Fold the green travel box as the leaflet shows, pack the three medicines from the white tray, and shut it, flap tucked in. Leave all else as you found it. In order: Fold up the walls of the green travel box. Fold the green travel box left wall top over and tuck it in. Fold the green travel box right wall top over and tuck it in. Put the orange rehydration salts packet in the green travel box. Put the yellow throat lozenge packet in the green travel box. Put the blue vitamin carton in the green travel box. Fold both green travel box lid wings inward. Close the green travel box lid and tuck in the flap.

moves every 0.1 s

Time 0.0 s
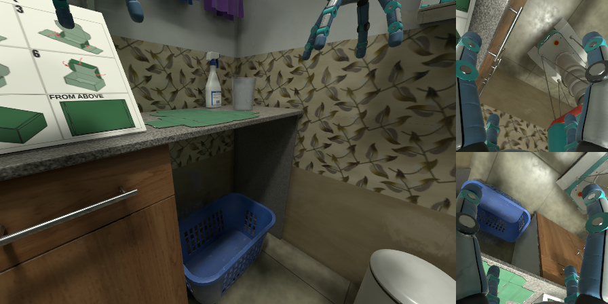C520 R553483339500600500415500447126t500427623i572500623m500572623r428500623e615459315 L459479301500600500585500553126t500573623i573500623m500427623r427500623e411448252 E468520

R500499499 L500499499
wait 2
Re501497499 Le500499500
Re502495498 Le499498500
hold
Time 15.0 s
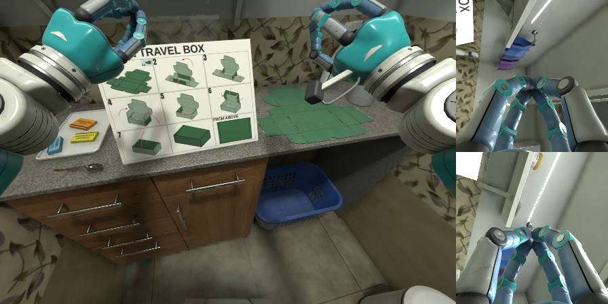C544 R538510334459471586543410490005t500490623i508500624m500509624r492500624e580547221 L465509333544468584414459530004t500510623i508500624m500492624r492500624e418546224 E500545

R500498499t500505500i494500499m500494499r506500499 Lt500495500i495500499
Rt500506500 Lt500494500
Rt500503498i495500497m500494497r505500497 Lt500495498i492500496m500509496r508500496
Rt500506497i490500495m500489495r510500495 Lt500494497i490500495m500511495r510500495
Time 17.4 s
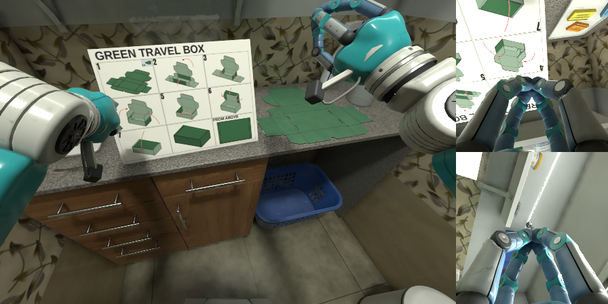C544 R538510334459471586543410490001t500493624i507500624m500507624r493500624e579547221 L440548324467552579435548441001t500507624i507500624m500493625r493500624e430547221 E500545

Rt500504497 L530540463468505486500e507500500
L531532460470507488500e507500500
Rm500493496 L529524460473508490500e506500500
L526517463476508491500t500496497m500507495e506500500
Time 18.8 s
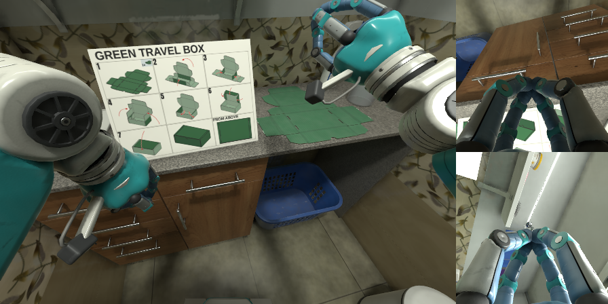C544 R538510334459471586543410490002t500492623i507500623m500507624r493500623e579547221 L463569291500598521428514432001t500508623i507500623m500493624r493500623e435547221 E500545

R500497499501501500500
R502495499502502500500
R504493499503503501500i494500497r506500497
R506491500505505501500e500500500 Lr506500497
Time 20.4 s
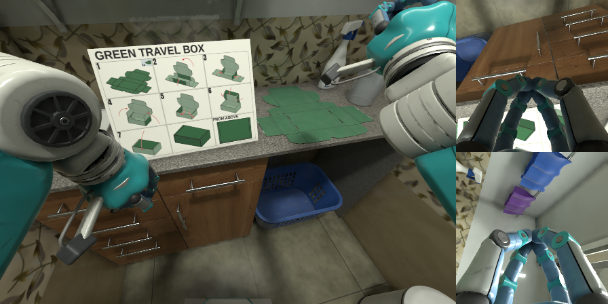C544 R565509334525473593522408467002t500492623i507500623m500507623r493500623e574547220 L463569290500598521429514432001t500508623i507500623m500493624r493500623e435547220 E500545

R511540494471513495500e494500499
R505544491467509494500e493500499 Lm500505497
R498546488465504493500e493500499
R492547484463499492500e494500499
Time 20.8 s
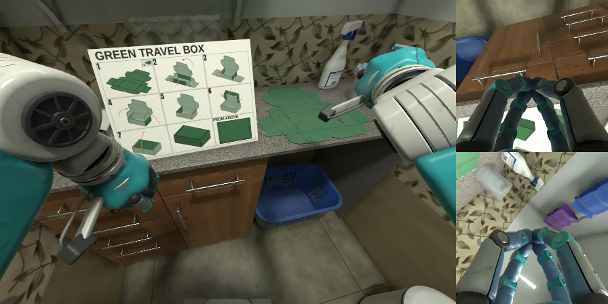C544 R569531330541518589510402515002t500492623i507500623m500507623r493500623e572547220 L463569290500598521429515432002t500508623i507500623m500493624r493500623e435547220 E500545

R486546479463494492500
R480544476463489493500i495500497
R477540473464485494500r505500497
R474534470465481494500e494500500
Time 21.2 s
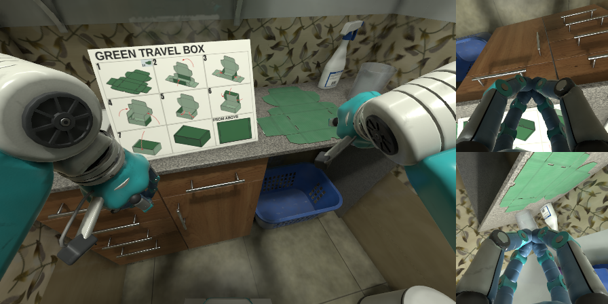C544 R560552320533560573493425565002t500492623i507500623m500507623r493500623e570547219 L463569290500598521429515432002t500508623i507500623m500492623r493500623e435547220 E500545

R474529468468478495500m500495497e493500499
R474524468471477497500e495500499
R475519468474476498500e496500500
R478513470478476499500e496500500
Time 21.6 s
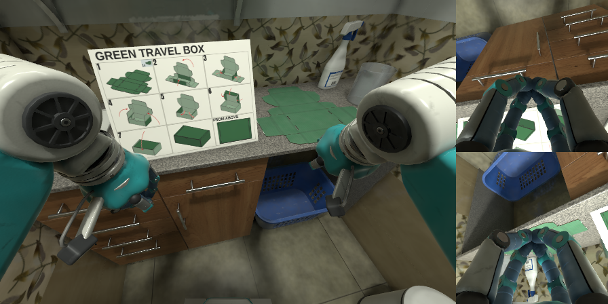C544 R550564307517584551467456584002t500492623i507500623m500508623r493500623e567547219 L463569290500598521429515432002t500508623i507500623m500492623r493500623e435547220 E500545

R481510471481478499500e496501500
R484507475484480500500t500502500i501500500m500500501r499500500e497500500
R487504479487483501500m500500501e498500501
R490502483490487501500m500499500e498500500 Lt500497498m500505497
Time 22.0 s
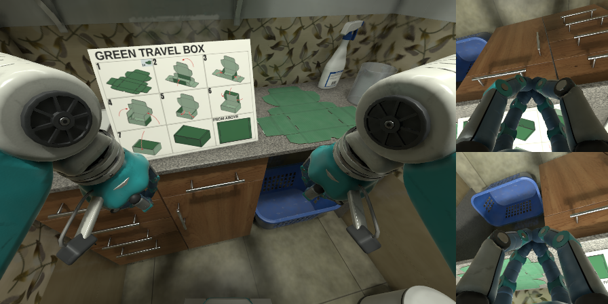C544 R541568294504595530440479577003t500492623i508500623m500508624r492500623e566547219 L463569290500598521429515432002t500508623i507500623m500492623r493500623e435547220 E500545

R493501487493490500500t500501498i499500498m500499497r501500498e498500500
R496500492496494500500t500502497i497500497m500497496r503500497 Li495500497
R498499497498497500500
Lt500502500i502500500m500498500r498500500
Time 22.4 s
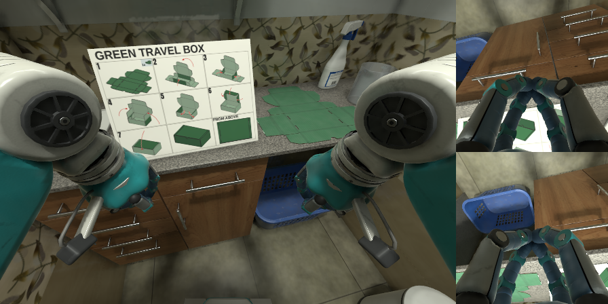C544 R538569289500598521430485570003t500492622i508500622m500508622r492500622e566547219 L463569290500598521429515432002t500508623i507500623m500492623r493500623e435547221 E500545

R500499500 Lt500499500i501500500m500499500r499500500
Lt500499500
Rm500497499
Lt500498500m500502500
Rt500503500
Lt500497500i504500500m500498500r496500500
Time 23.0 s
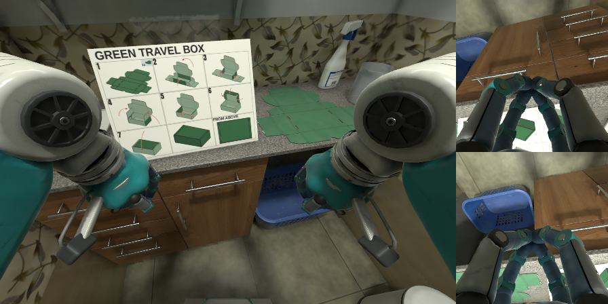C544 R538569289501598521430486570002t500492622i508500622m500508622r492500622e566547219 L463569290500598521429515432003t500508624i509500623m500491624r491500623e435547220 E500545

Rt500503499 Lt500501499i502500499m500501499r498500499
Lt500498497i498500497m500505497r502500497
Rm500496498 Lt500489491i482500488m500519487r518500488 B500500495
Lt500478483i469500474m500531473r531500474 B499500486
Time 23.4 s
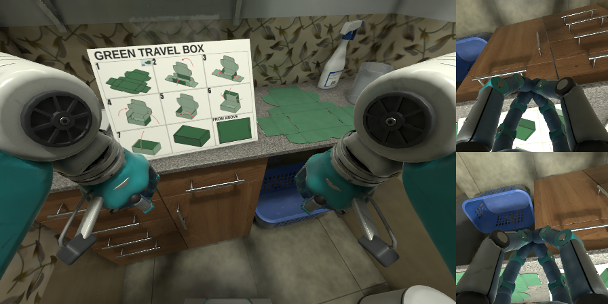C544 R538569289501598521430486570002t500493622i508500622m500508622r492500622e566547219 L463569290500598521429514432000t500506621i507500620m500495621r493500621e435547220 E500545

Lt500476480i466500468m500534466r534500467 B497500473
L500499499500501499500t500482487i474500479m500526478r526500478 B497499462
Lt500489492i482500487m500519486r518500487 B496499454
R501499501t500503499 L501499501t500495497i491500495m500510494r509500495 B495498444
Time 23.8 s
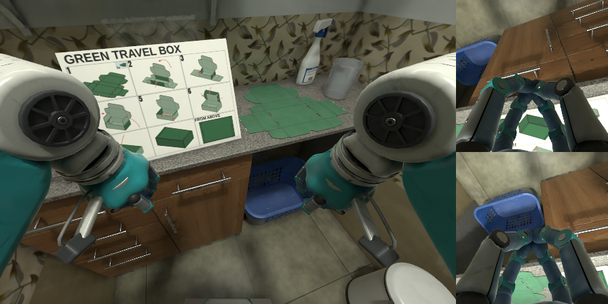C544 R538569289501598521430486570002t500493622i508500622m500508622r492500622e565547220 L463569291501598521428515432000t500505620i506500620m500495621r493500620e434547219 E500545

R501499500 Lt500502501i501500501m500501500r500500501 B494498435
Lm500500499r499500500 B494497429
Lt500501500m500501500 B494495423
R501499500500501500500 Li499500499m500501499 B494494417
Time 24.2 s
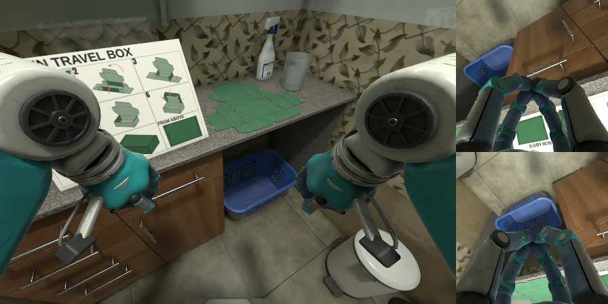C544 R538569289501598521430485570001t500493623i508500622m500508622r492500622e566547221 L464569291501598521428515432001t500508622i509500622m500493622r491500621e435547219 E500545

Rm500496499 Lm500502499r502500499 B493493414
L500499500i498500499 B493492413
Rm500495498 Lt500490493i485500490m500515489r516500490 B494490413
Lt500480485i472500476m500528475r529500476 B495488414
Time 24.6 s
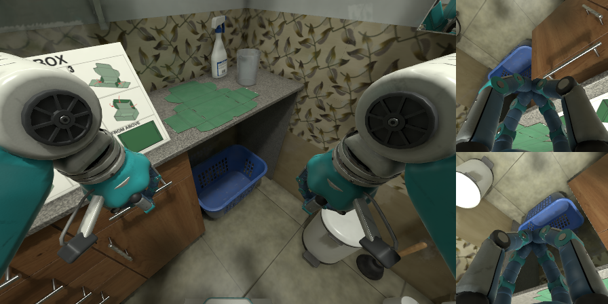C544 R539569289501598521431485571001t500493623i508500622m500507623r492500622e565547221 L464569291501598521428515432000t500506620i507500620m500495620r493500620e435547219 E500545

Lt500483488i476500481m500524480r524500481 B495488417
Lt500491494i486500490m500515490r515500490 B496487426
Lt500498499i495500498m500506497r505500497 B497486436
L500499500t500502501i502500501m500499501r499500501 B496484447
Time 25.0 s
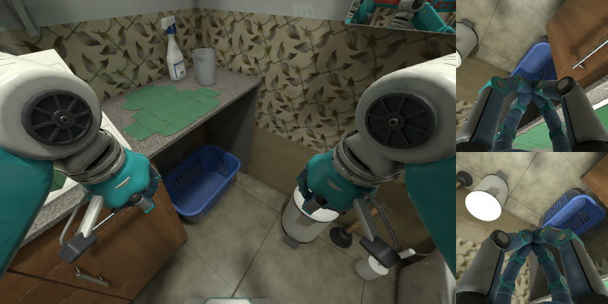C544 R539569289501598521431485571001t500493623i508500622m500507622r492500622e566547219 L464569291501598521428515432000t500506620i507500620m500495620r493500620e435547221 E500545

Lt500502501 B496484456
R499499500 B497483465
R499499500 B498482479
Rm500495498 Lt500490494i485500491m500514490r514500490 B500481490
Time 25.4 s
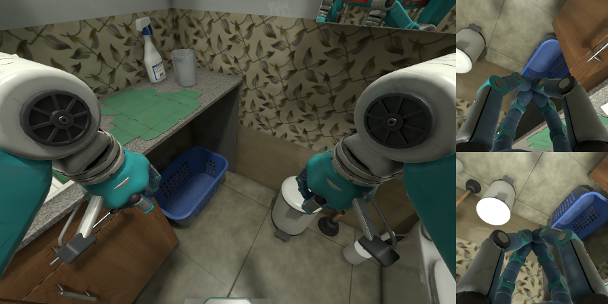C544 R539569289501598521431485571001t500493623i508500622m500507622r492500622e566547219 L464569291501598521428515432002t500508621i510500621m500493621r491500621e435547221 E500545

R500499500500499500500 L500499500t500480485i472500477m500528476r528500476 B507481493
Lt500476479i467500467m500533466r533500466 B518481496
L500500502t500483486i475500478m500525477r525500478 B530481502
Lt500489492i483500487m500518486r517500487 B540483499
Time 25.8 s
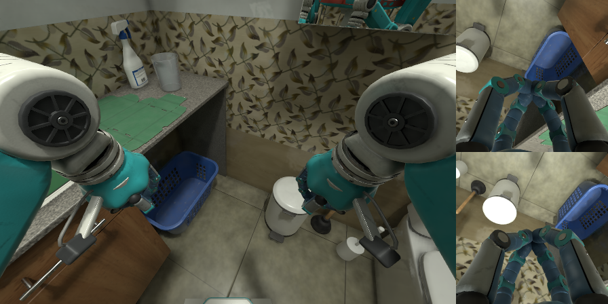C544 R538569289500598521430485570000t500493623i508500622m500507623r492500622e566547217 L464569291501598521428515432000t500505619i506500619m500496619r494500619e434547218 E500545

Lt500496497i491500494m500509494r509500494 B549484494
R499499501t500503499 L499499501t500502500i501500500m500499500r500500501 B555485489
Lt500503501i502500501m500498501r498500501 B559485487
L500499500r499500501 B561485486
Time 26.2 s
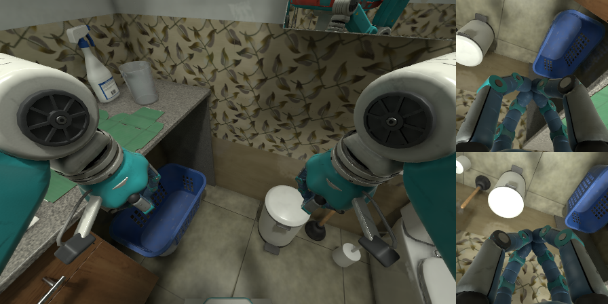C544 R538569289501598521430485570000t500493623i508500622m500507623r492500622e566547216 L463569291501598521428515432002t500508620i509500620m500493621r491500621e435547216 E500545

B559486487
Rt500504498 Lt500492496i489500493m500510493r511500493 B556486489
Lt500481488i475500480m500524480r525500480 B549486494
Lt500475480i468500468m500532467r532500467 B540486499
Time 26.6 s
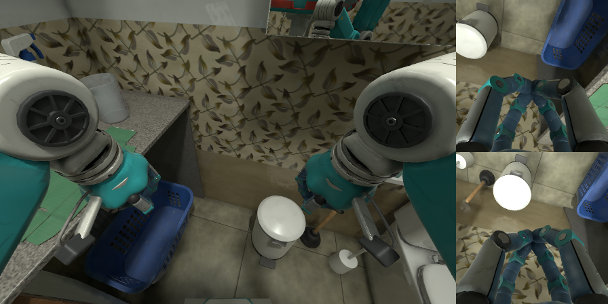C545 R538569289501598521430486570000t500493623i508500622m500507623r492500622e566547216 L463569290501598521428515432000t500505619i507500618m500495619r493500619e435547217 E500545

Lt500482487i476500479m500524479r525500478 B529486505
Lt500489492i484500488m500516487r517500487 B517485512
Lt500495497i492500495m500508495r508500495 B507485521
R500498497 Lt500502500i501500501m500499501r499500501 B508485532
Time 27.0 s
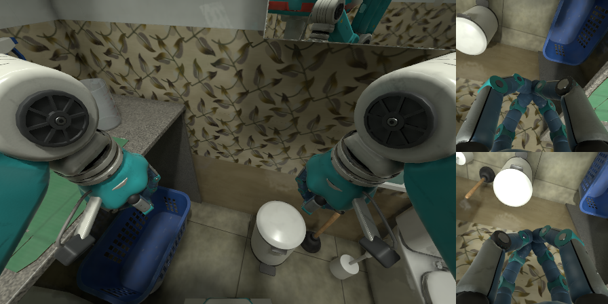C544 R538569289500598521430485570000t500493623i508500622m500507623r492500622e566547218 L463569290501598521428515432000t500505620i507500619m500495619r493500619e434547220 E500545

L500498498500499500500t500503501i503500502m500497502r497500502 B516486540
B520487553
L499501505i501500501 B515486552
Lt500492496i489500494m500511494r512500494
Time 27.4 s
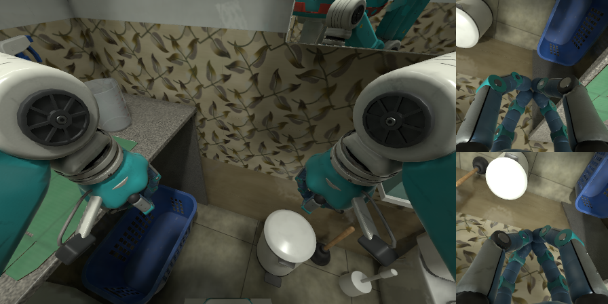C545 R538569289501598520430486570000t500493623i508500622m500507623r492500622e566547215 L463569290501598520429514431003t500508620i510500621m500492621r490500621e435547219 E500545

Lt500481488i474500480m500526480r527500480
Lt500475480i466500467m500533467r534500467
Lt500482487i474500479m500525478r526500478
Lt500489492i482500488m500517487r518500487
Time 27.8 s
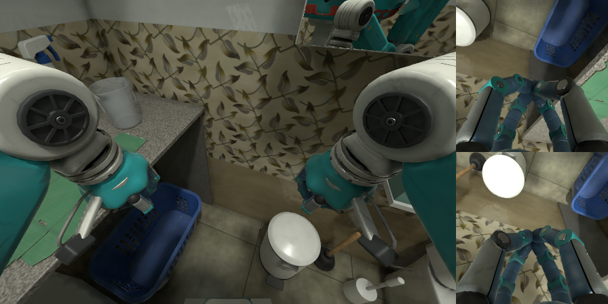C544 R538569289501598521430485570000t500493623i508500622m500507623r492500622e566547219 L463569290501598521429515431000t500504619i506500619m500495619r494500619e435547221 E500545

L501499501t500495496i491500495m500509494r509500494
Lt500501501i500500501m500500501r500500501
Lt500503501i502500502m500498502r498500502
Lm500498501r499500501
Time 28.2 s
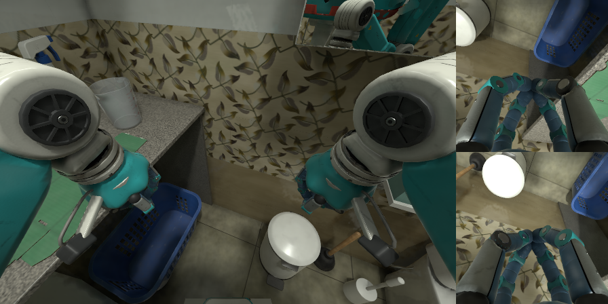C544 R538569289501598521430485570000t500493623i508500622m500507623r492500622e566547219 L463569290501598521429515431001t500508621i509500621m500493621r491500622e435547221 E500545

hold
Lt500497498i496500497m500504497r504500497 B500500500
Lt500485491i480500485m500520485r520500485
Lt500476482i469500470m500531471r531500470
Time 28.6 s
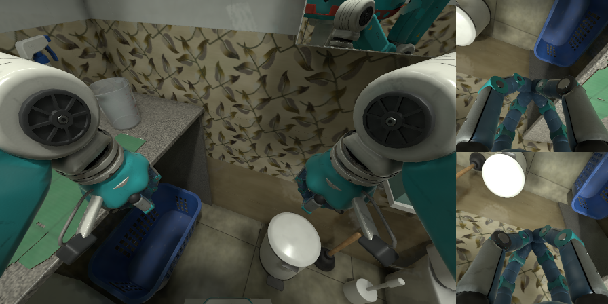C545 R538569289501598521430486570000t500493623i508500622m500507623r492500622e566547219 L463569290501598520429515431000t500505619i507500619m500495619r493500619e435547220 E500545

Lt500482487i475500479m500524479r525500479
Lt500489493i484500489m500515489r516500489
Lt500496497i493500496m500507496r507500496
Lt500502501i503500502m500497502r498500502
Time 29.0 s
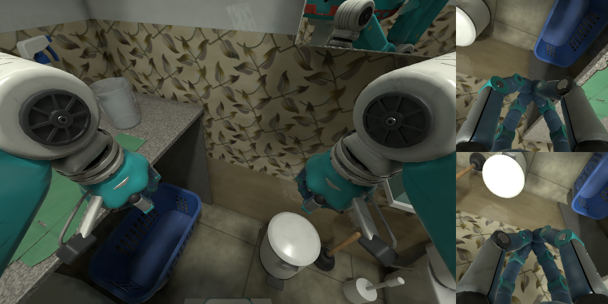C544 R538569289501598521430485570000t500493623i508500622m500507623r492500622e566547219 L463569290501598521429515431000t500505620i508500620m500495619r492500620e435547221 E500545

Lt500503501i503500502m500497502r497500502
hold
hold
Lt500489493i484500489m500515489r516500489
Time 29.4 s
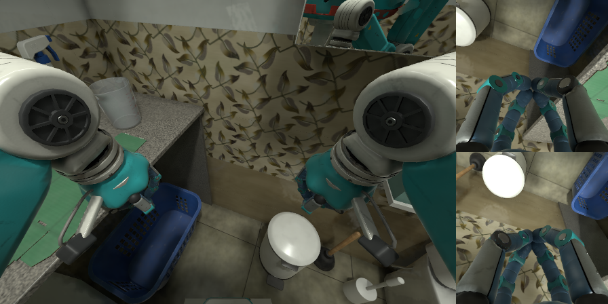C544 R538569289501598521430485570000t500493623i508500622m500507623r492500622e566547219 L463569290501598521429515431003t500508621i510500621m500492621r490500621e435547221 E500545

Lt500478484i470500474m500529475r530500474
Lt500475479i466500466m500533467r534500466
Lt500481486i473500477m500526478r527500477
Lt500488491i481500486m500518486r519500486
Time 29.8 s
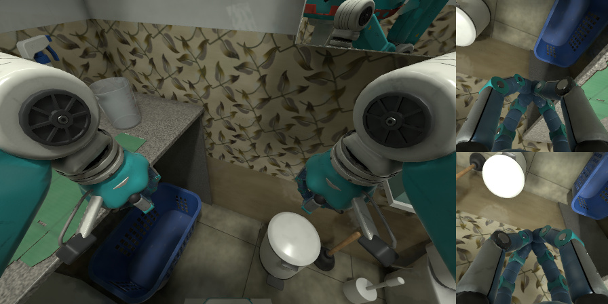C544 R538569289501598521430485570000t500493623i508500622m500507623r492500622e566547219 L463569290501598521429515431000t500504619i506500619m500496618r494500619e435547221 E500545

Lt500494496i489500494m500510494r511500494
Lt500500499i498500500m500501500r502500500
Lt500503501i502500502m500497502r498500502
Li502500501
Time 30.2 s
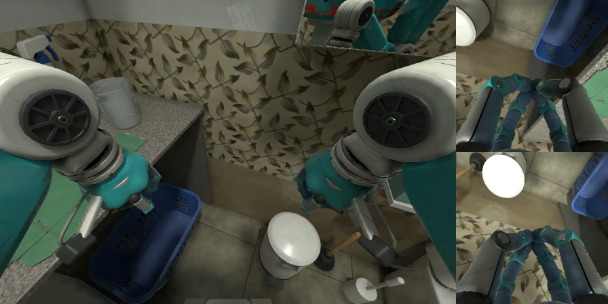C544 R538569289501598521430485570000t500493623i508500622m500507623r492500622e566547219 L463569290501598521429515431001t500508620i509500621m500493620r491500621e435547221 E500545

hold
Lt500495497i493500495m500507496r507500495
Lt500483489i477500482m500522483r522500482
Lt500475480i467500467m500532468r532500467
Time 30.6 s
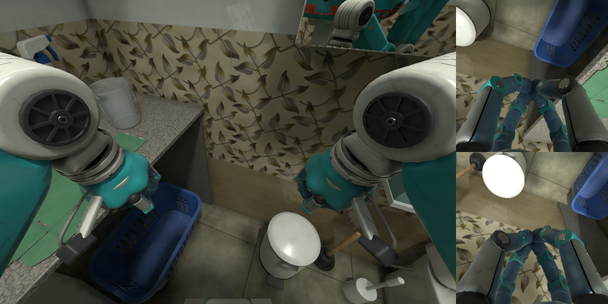C544 R538569289501598521430485570000t500493623i508500622m500507623r492500622e566547219 L463569290501598521429515431000t500505619i507500619m500495619r493500619e435547221 E500545

Lt500481486i473500477m500525477r526500476
Lt500488491i481500486m500517486r518500486 B505500507
Lt500494496i490500494m500509494r509500494 B516500522
Lt500501500i499500500m500500501r500500501 B527501542
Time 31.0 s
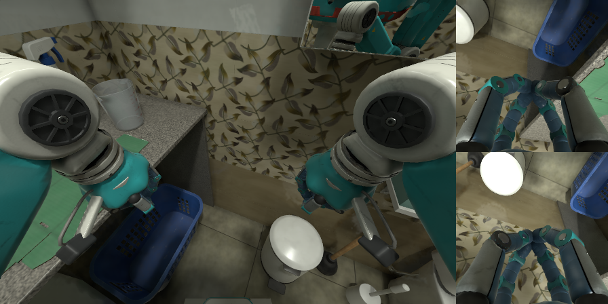C544 R538569290500598521430485570000t500493623i508500622m500507623r492500622e566548218 L463569291500598521429515432000t500505619i507500619m500495618r493500619e435548221 E500545

L499501505t500503501i503500502m500496502r497500502 B534501559
R498500503 L498500502r497500502 B537501565
Lm500498501r499500501 B534502564
Lt500493496i489500494m500510494r511500494 B526504546
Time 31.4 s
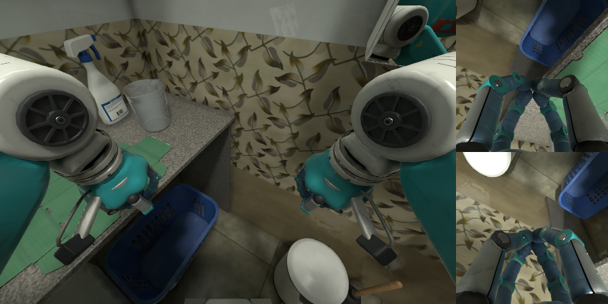C544 R538569289501598521430486570000t500493623i508500622m500507623r492500622e565547216 L463569290501598520429515431003t500508620i510500621m500492620r490500621e434547220 E500545

L500499500t500482488i474500480m500526481r527500480 B514505523
R500498498 Lt500476482i467500470m500532471r533500470 B512506510
R502498496 Lt500484488i476500480m500523481r524500480 B522507518
R501499500 Lt500490494i484500489m500515490r516500489 B534508527
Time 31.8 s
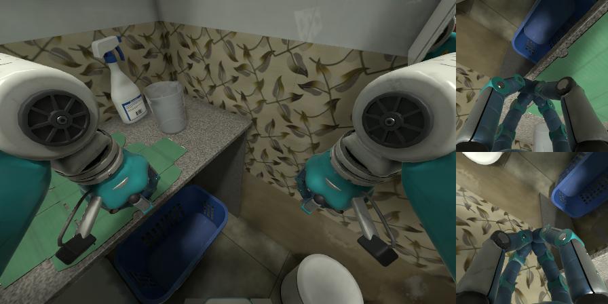C544 R538569290500598522430485570000t500493623i508500622m500507623r492500622e565548218 L463569291500598521429515432000t500505619i506500619m500495618r494500619e435548221 E500545

Rm500495498 Lt500497498i493500496m500506497r507500496 B538506523
Lt500503501i502500502m500497502r498500502 B531503517
B517504505
L501496493r499500501 B505505491
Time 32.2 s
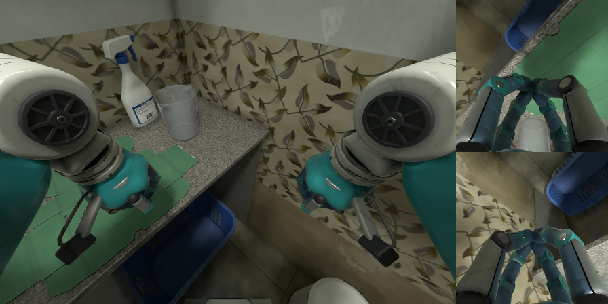C545 R538569289501598520430486570000t500493623i509500622m500506623r491500622e565547218 L463569290501598520429515431002t500508620i509500622m500492620r491500622e434547219 E500545

B501505498
Ri497500498r503500498 Lt500493496i489500493m500510494r511500493 B501504508
Lt500482488i475500479m500524480r525500479 B501504513
Lt500476480i467500466m500532467r532500466 B501504515
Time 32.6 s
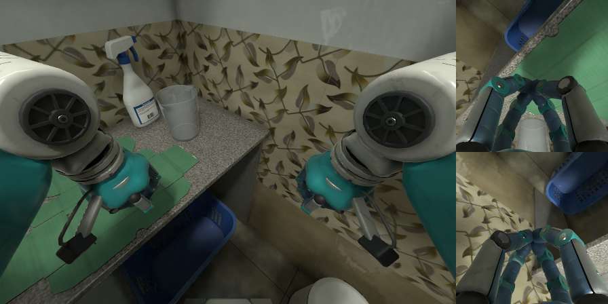C544 R538569289500598521430485570000t500493623i509500622m500506623r491500622e565547218 L463569290501598520429515431000t500506619i507500620m500495619r493500620e435547220 E500545

Lt500483487i475500478m500524479r525500478
Ri496500499r504500499 Lt500490492i483500487m500516488r516500487
Lt500496497i492500495m500507495r508500495
Lt500502501i501500502m500498502r498500502
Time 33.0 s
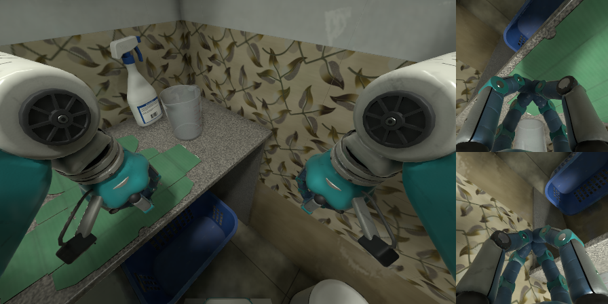C544 R538569289501598521430485570000t500493623i509500622m500506623r491500622e565547219 L463569290501598521429515431000t500506619i507500619m500495618r493500619e435547221 E500545

Ri496500498r504500498 Lt500504501i503500502m500496502r497500502
Lt500503501m500497502
hold
Lt500490495i486500491m500514492r514500491
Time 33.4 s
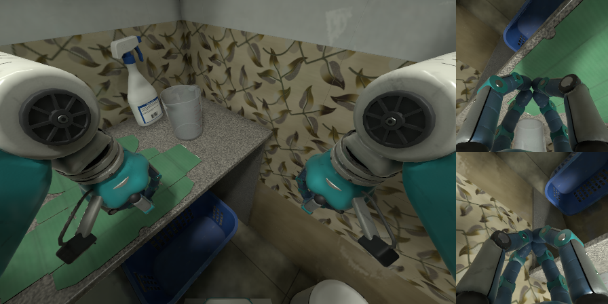C544 R538569289501598521430485570000t500493623i508500622m500507623r492500622e566547219 L463569291501598521429515431004t500509620i510500621m500492620r490500621e435547221 E500545

Lt500479486i471500476m500528477r529500476
Lt500475480i466500466m500533467r534500466
Lt500481486i473500476m500527476r527500476 B500500500
Lt500488491i480500485m500519485r520500485
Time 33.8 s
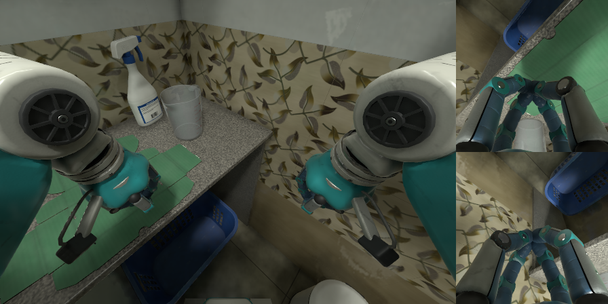C544 R538569289501598521430485570000t500493623i508500622m500507623r492500622e566547219 L463569290501598521429515431000t500505619i506500619m500495618r494500619e435547221 E500545

Lt500494496i489500493m500511493r511500493
Lt500500499i498500499m500502499r502500499
Lt500503501i503500502m500497502r497500502
hold
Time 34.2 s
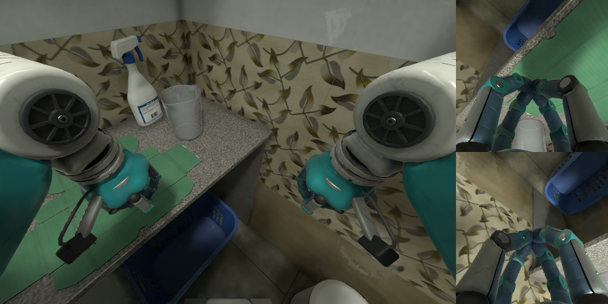C544 R538569289501598521430485570000t500493623i508500622m500507623r492500622e566547219 L463569290501598521429515431001t500507620i509500621m500493620r491500621e435547221 E500545

hold
Lt500500501
Lt500499501i498500500m500501500r502500500
Lt500498501i497500500m500502500r503500500
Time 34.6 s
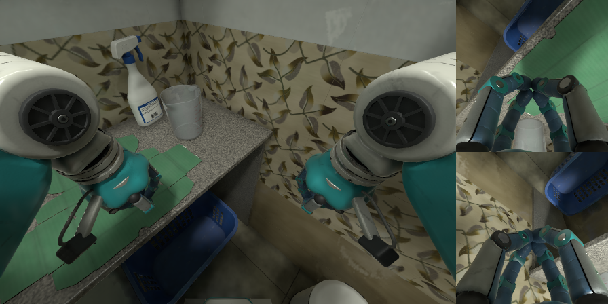C544 R538569289501598521430485570000t500493623i508500622m500507623r492500622e566547219 L463569290501598521429515431003t500508621i510500622m500492621r490500622e435547221 E500545

Li496500499m500503500r504500499
Lt500498500
hold
hold
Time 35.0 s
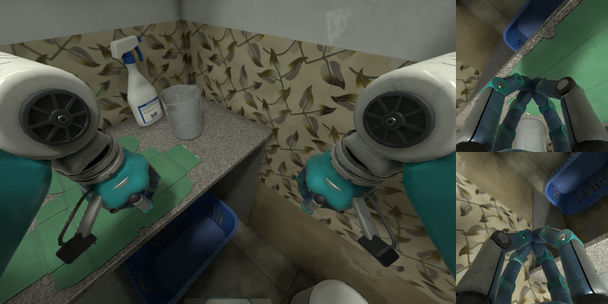C544 R538569289501598521430485570000t500493623i508500622m500507623r492500622e566547219 L463569290501598521429515431001t500507622i509500622m500493621r491500622e435547221 E500545

Rr504500498 Lt500498499r504500499
Ri496500498 Li496500499m500503499
hold
hold
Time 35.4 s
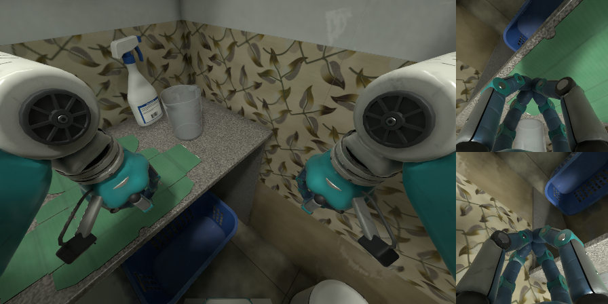C544 R538569289501598521430485570000t500493623i508500622m500507623r492500622e566547219 L463569290501598521429515431001t500507622i509500623m500493622r491500623e435547221 E500545

Li496500498
B499500503
Lr504500498 B496500515
B492500533
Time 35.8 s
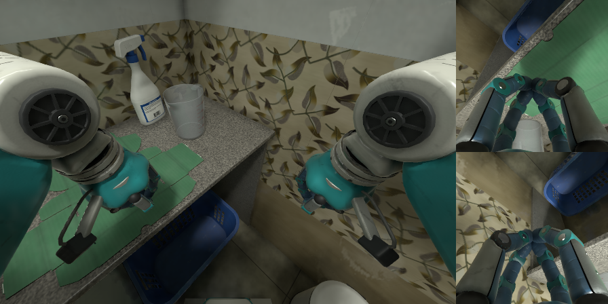C545 R538569289501598521430486570000t500493623i508500622m500507623r492500622e565547218 L463569290501598520429515431001t500507622i508500623m500493622r491500623e435547221 E500545

Lt500497499 B488500549
R499498498 L499498498 B486501558
R499499500 Li496500498 B486502562
B489503556
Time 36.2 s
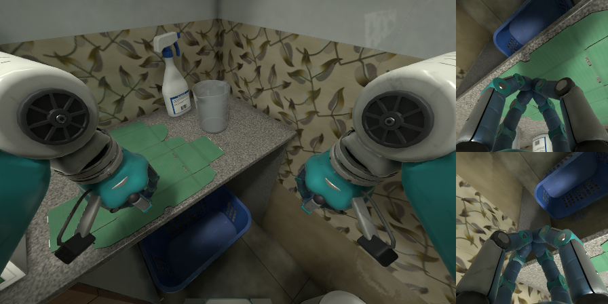C544 R538569289501598521430485570000t500493623i508500622m500507623r492500622e565547219 L463569291501598521429515431000t500507622i508500623m500493622r492500623e435547221 E500545

Lm500503499 B493503541
B497504524
B501504520
B503504528
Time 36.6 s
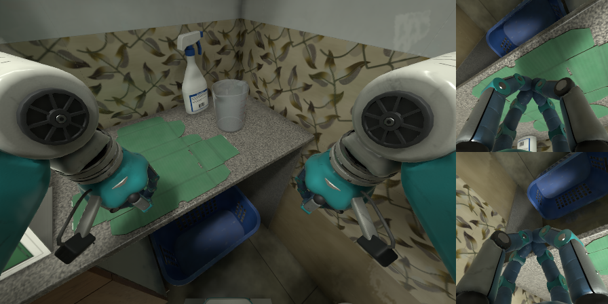C544 R538569289501598521430485570000t500493623i508500622m500507623r492500622e565547218 L463569291501598521429515431000t500507622i508500623m500493622r491500623e435547221 E500545

Lm500504498r505500498 B505505538
B507506549
B509507555
B510507560
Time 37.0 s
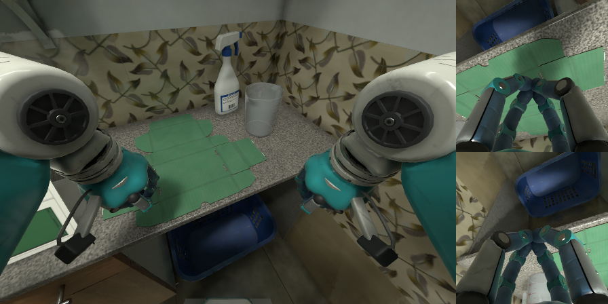C544 R538569289501598521430485570000t500493623i508500622m500507623r492500622e566547216 L463569290501598521429515431000t500507622i508500623m500493622r492500623e435547222 E500545

B510508562
B510510559
L500499499t500497499i495500498 B509512555
R499499501 B507513546
